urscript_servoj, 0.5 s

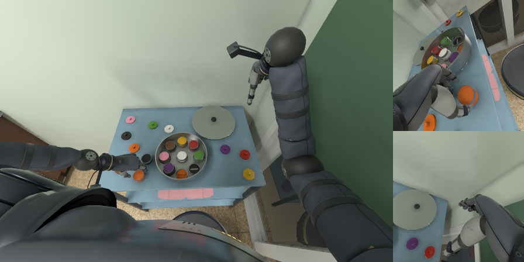R joints 52 1 -29 103 8 -115 32, 574 -54 372, 0 0 -100, 100 0 0, 96, tips 15 -12 123, 21 106 124, 4 106 125, -13 107 122, -28 104 102. L joints -4 91 -57 117 126 -5 -83, 263 342 58, 0 0 -100, -57 82 0, 38, tips 15 -10 124, 15 -83 126, 6 -43 74, -10 -40 65, -22 -39 60. Torso joints 839. Base. Camera 120 20 719, 55 15 -82, 27 -96 0
servoj([0.9009, 0.0096, -0.5084, 1.7922, 0.1446, -2.0083, 0.5545]) # right
rq_move(0) # right
set_thumb([0.015, -0.012, 0.123]) # right
set_index([0.021, 0.106, 0.124]) # right
set_middle([0.004, 0.106, 0.125]) # right
set_ring([-0.013, 0.107, 0.122]) # right
set_little([-0.028, 0.104, 0.102]) # right
servoj([-0.0749, 1.5837, -1.0009, 2.0436, 2.2069, -0.0880, -1.4406]) # left
rq_move(155) # left
set_thumb([0.015, -0.010, 0.124]) # left
set_index([0.015, -0.083, 0.126]) # left
set_middle([0.006, -0.043, 0.074]) # left
set_ring([-0.010, -0.040, 0.065]) # left
set_little([-0.022, -0.039, 0.060]) # left
set_torso([0.839])
set_base([0.000, 0.000, 0.0000])

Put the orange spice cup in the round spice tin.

servoj([0.8998, 0.0101, -0.5082, 1.7929, 0.1448, -2.0078, 0.5543]) # right
servoj([-0.0820, 1.5125, -1.0021, 1.9751, 2.2358, -0.1005, -1.5078]) # left
rq_move(173) # left
set_thumb([0.015, -0.015, 0.124]) # left
set_index([0.015, -0.078, 0.126]) # left
set_middle([0.007, -0.043, 0.074]) # left
set_ring([-0.010, -0.040, 0.066]) # left
set_little([-0.021, -0.039, 0.060]) # left
set_base([0.000, 0.000, 0.0001])
